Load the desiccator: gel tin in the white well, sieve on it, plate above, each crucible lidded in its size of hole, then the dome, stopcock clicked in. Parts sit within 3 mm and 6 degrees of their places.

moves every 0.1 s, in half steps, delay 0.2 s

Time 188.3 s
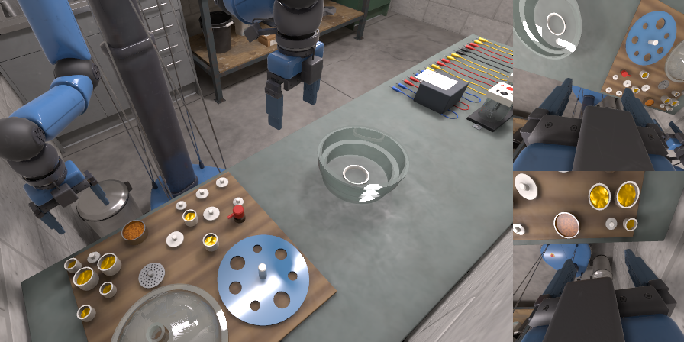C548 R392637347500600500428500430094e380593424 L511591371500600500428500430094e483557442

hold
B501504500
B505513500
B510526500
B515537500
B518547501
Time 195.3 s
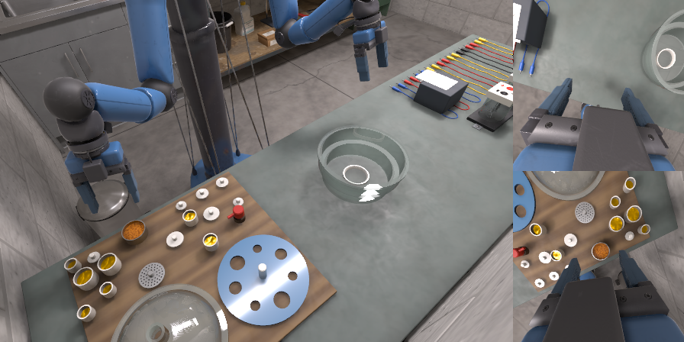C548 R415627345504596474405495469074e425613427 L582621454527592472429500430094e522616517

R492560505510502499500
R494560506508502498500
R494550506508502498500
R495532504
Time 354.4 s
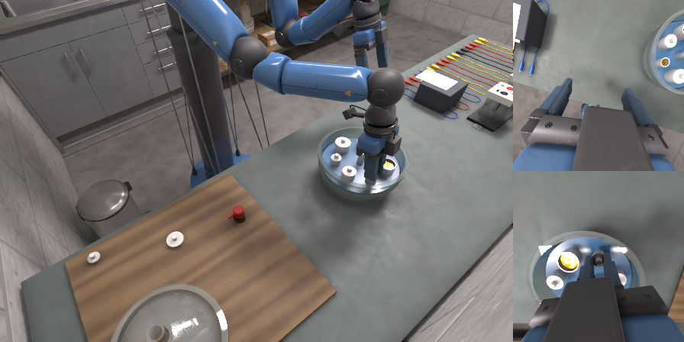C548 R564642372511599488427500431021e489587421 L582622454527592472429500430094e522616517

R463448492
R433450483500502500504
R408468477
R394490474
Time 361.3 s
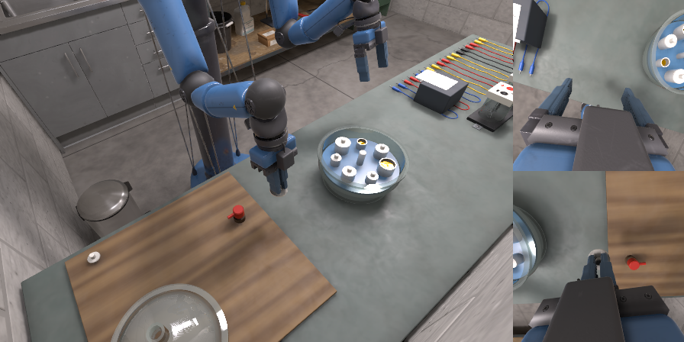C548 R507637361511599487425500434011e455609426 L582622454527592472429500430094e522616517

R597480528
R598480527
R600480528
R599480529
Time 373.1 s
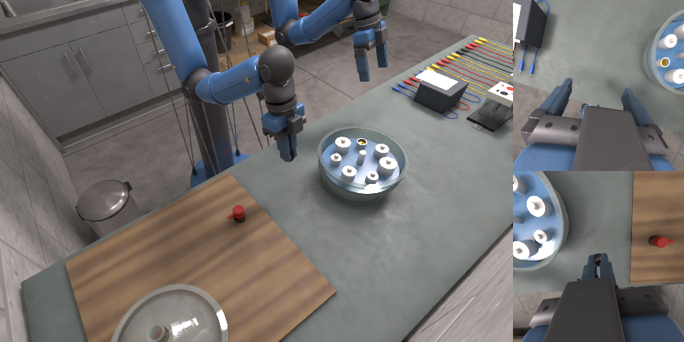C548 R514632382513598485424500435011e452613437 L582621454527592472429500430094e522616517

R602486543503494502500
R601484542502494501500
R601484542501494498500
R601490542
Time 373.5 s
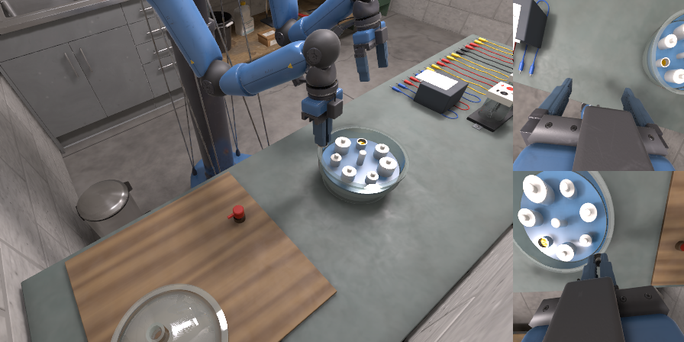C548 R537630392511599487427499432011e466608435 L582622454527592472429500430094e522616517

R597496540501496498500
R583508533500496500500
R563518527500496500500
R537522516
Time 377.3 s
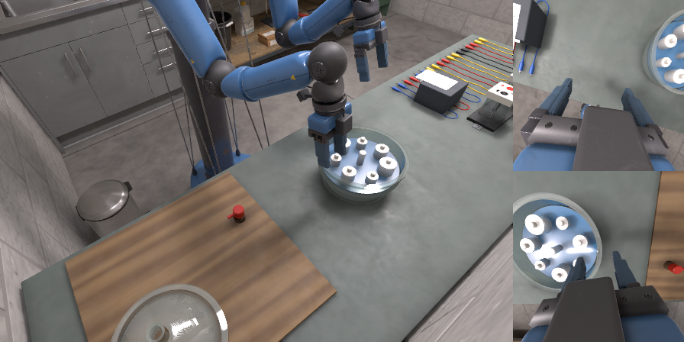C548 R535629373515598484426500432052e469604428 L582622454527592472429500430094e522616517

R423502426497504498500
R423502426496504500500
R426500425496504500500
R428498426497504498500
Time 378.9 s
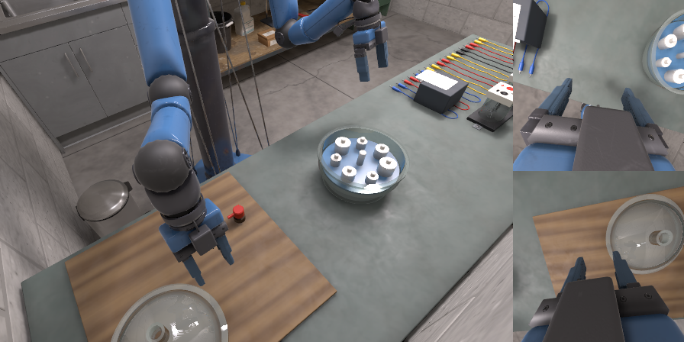C548 R469630306519595474419501441052e443596399 L582622454527592472429500430094e522616517

R430498430497504498500
R440498441497504498500
R452498455
R467498469498502499500
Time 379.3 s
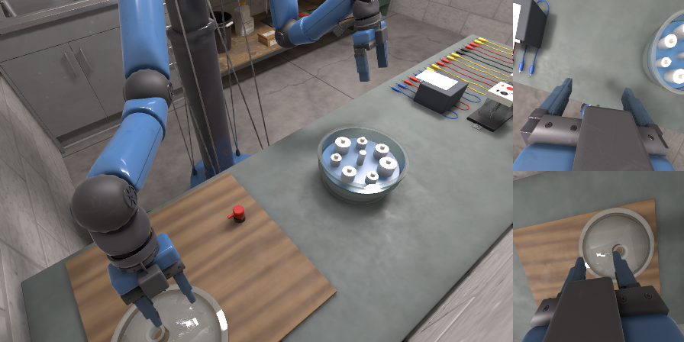C548 R453630291520594472418500443052e437586388 L582622454527592472429500430094e522616517

R478498478
hold
R497498498497500501500
hold
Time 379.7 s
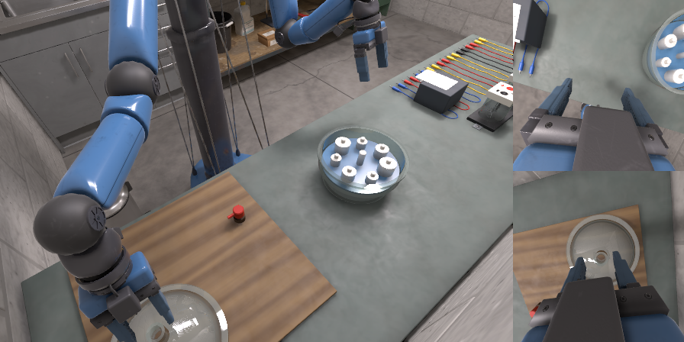C548 R447630284520593471417501444052e433578381 L582621454527592472429500430094e522616517

hold
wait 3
R503500499
hold
hold
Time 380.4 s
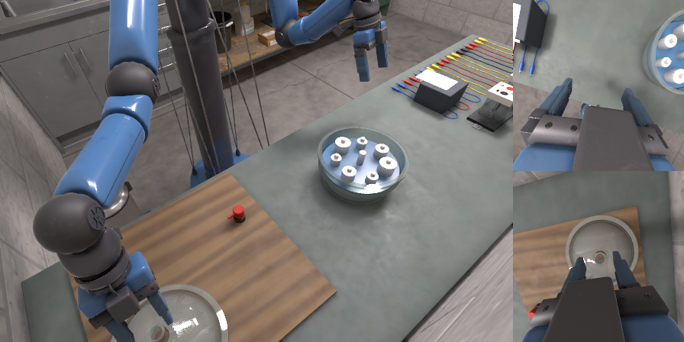C548 R447631284520593470417500444052e433578382 L582622454527592472429500430094e522616517

hold
R500518500
R501538498
R501548498
R501548498
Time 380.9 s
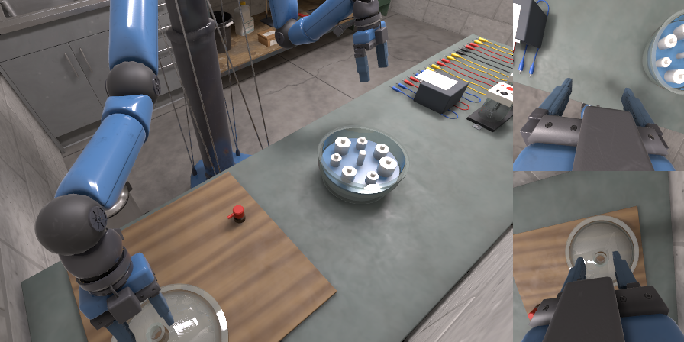C548 R447632284520593470417500444052e433578381 L582621454527592472429500430094e522616517

R500538500
R499522502
R499508502
hold
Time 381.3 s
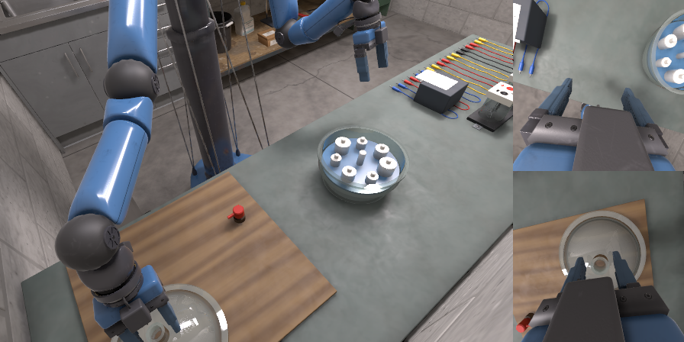C548 R447642284520593470417500444052e433576380 L582622454527592472429500430094e522616517

hold
R498500499500500500468
hold
hold
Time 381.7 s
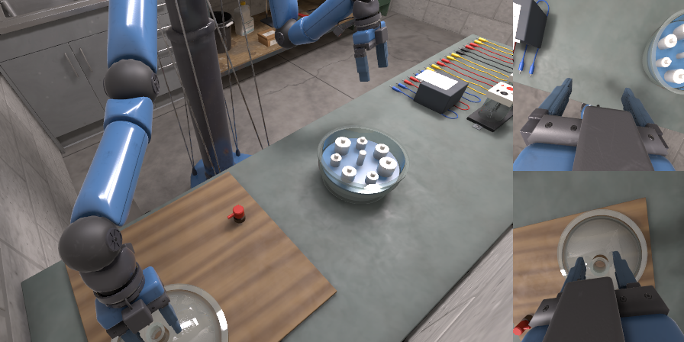C548 R447643284520593470417500444052e433576380 L582621454527592472429500430094e522616517

hold
hold
hold
hold
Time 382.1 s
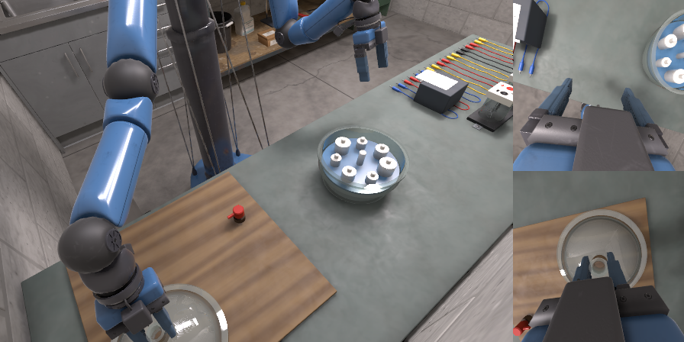C548 R447644284520593470417500444032e433576380 L582622454527592472429500430094e522616517

hold
R502478504
R509458508
R530440523
R553432548
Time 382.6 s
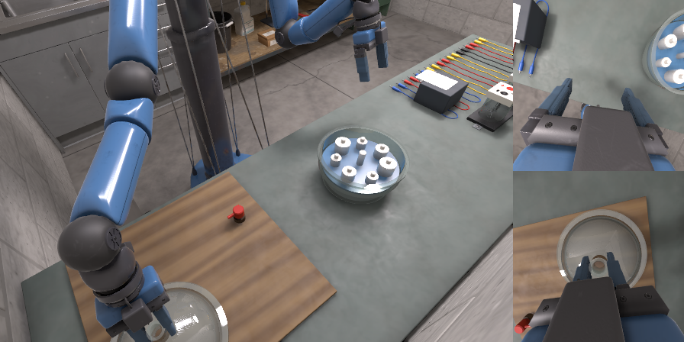C548 R447642284520594471417500444032e433577381 L582622453527592472429500430094e522616517

R571440564498498499500
R578454568
R580468572498496499500
R580472572
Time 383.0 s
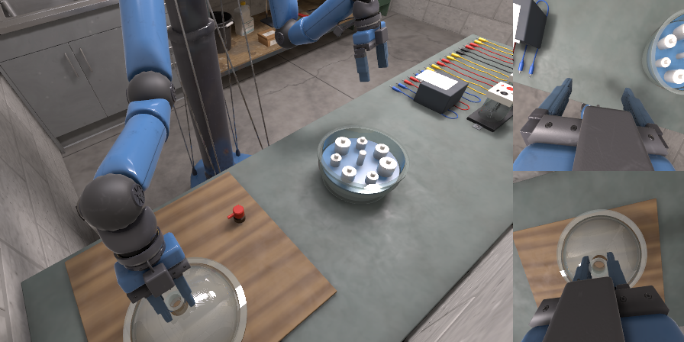C548 R459631295520594471417500444032e437587389 L582621454527592472429500430094e522616517

R580472569
R579470571
R582468573498496499500
R582470573
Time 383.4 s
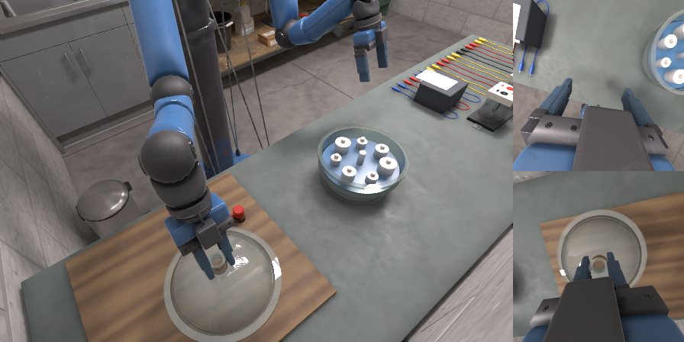C548 R476626310520593471418500443032e444596400 L582622453527592472429500430094e522616517

R582470573
R580470572501498498500
R579472574501496498500
R580472572
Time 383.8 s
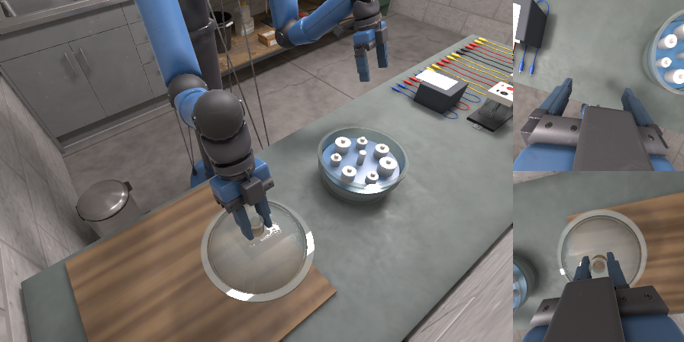C548 R494621326520593471419500442032e451601408 L582622454527592472429500430094e522616517

R580472572498498499500
R579470574498496499500
R578470573
R578472573
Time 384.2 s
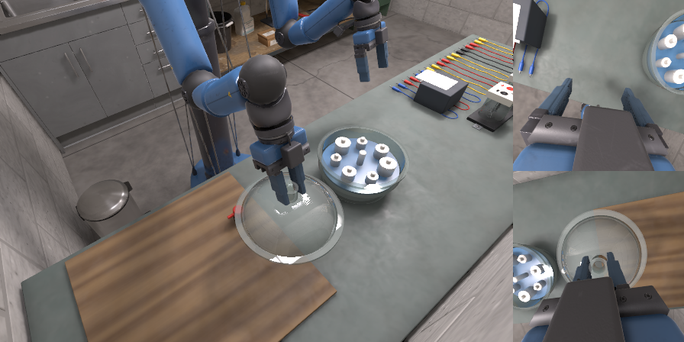C548 R511617341521593471419500441032e459602414 L582622454527592472429500430094e522616517

R578472573
R578472573500496500500
R578472573
R578472573499496497500
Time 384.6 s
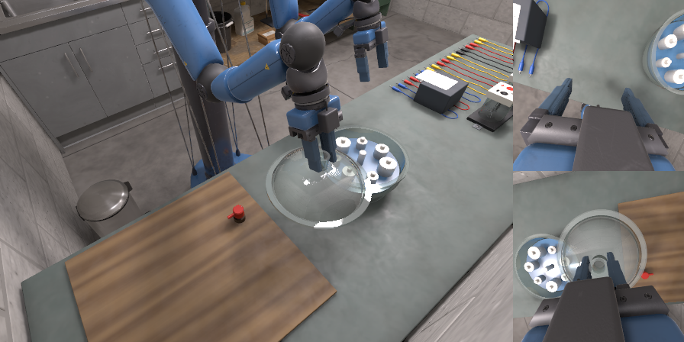C548 R528612357521593471420500440032e467602420 L582622454527592472429500430094e522616517

R578476573
R576478572
R576488572500498500500
R573500569
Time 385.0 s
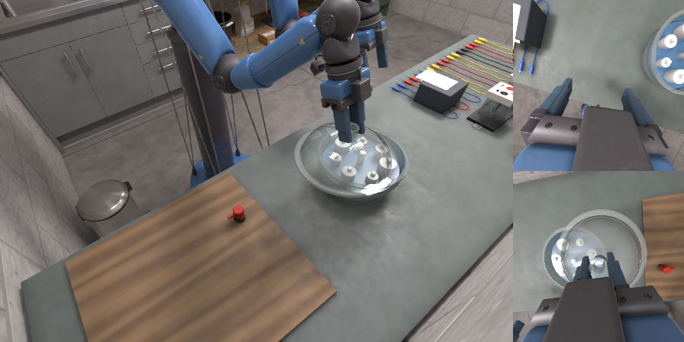C548 R546608372522593471421500438032e477599425 L582622454527592472429500430094e522616517

R556518555500498500500
R538530537
R516530519
R503520507
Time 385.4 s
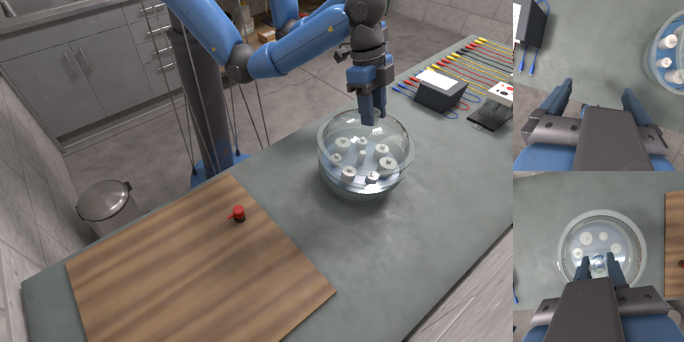C548 R560610385522593472422500438032e484596431 L582622454527592472429500430094e522616517

R497508501
hold
hold
hold
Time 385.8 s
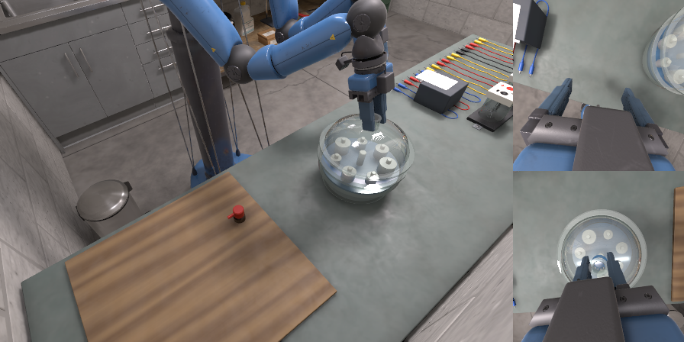C548 R562615387522593472422500437032e484597433 L582622454527592472429500430094e522616517

hold
hold
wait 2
R498492503
R497492505
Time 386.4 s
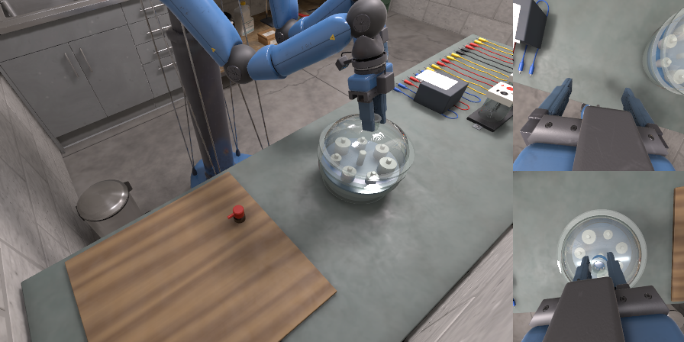C548 R562615387522593472422500437032e484597433 L582622454527592472429500430094e522616517

R495492504
hold
hold
R499494502
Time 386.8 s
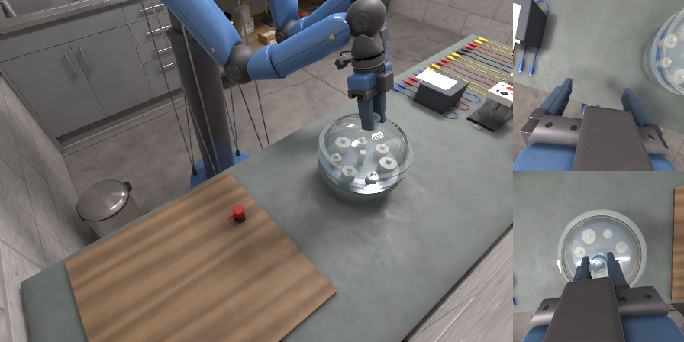C548 R561615387522593472422500437032e484597433 L582622454527592472429500430094e522616517

R499496502
R499506502
R498520503
R498524503
R498520503500498500500
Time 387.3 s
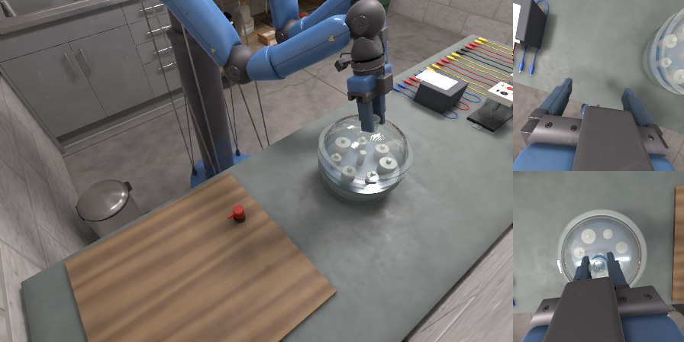C548 R562617387522593472422500437032e483597433 L582622454527592472429500430094e522616517

R499512502
R497506501
R499500502
hold
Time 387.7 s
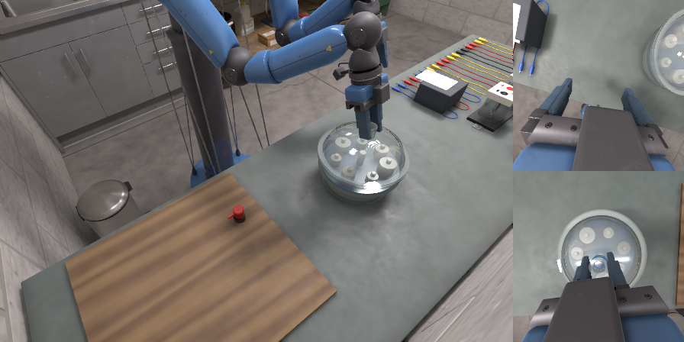C548 R562622387522593472423500437032e481599434 L582622454527592472429500430094e522616517

hold
R499494502500500500500
hold
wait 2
R497498501500500500512
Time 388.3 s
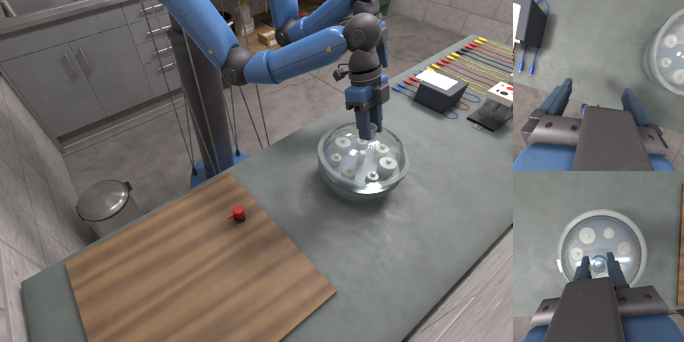C548 R562623387523593472423500437032e481599434 L582622454527592472429500430094e522616517

hold
hold
hold
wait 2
R502494501
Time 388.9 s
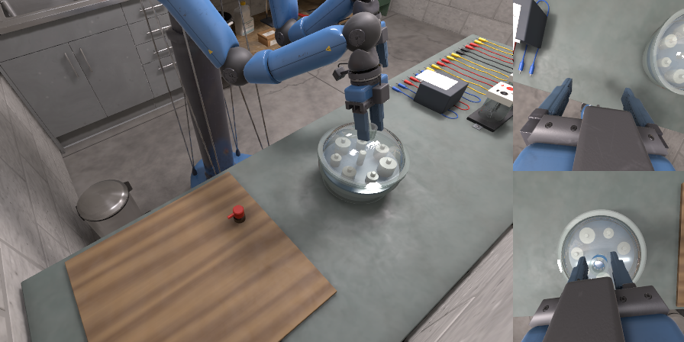C548 R561622387523593472423500437044e481599434 L582621454527592472429500430094e522615517

R501474503
R497450501
R492426498500496500500
R476418490500490500500
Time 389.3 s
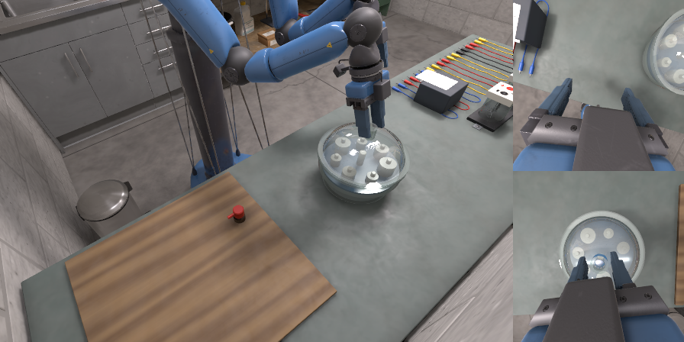C548 R561618387523593472423500437044e482598434 L582622454527592472429500430094e522616517

R449434481500480500500
R426464472499470497496
R415494467498466496500
R411518465497464498500
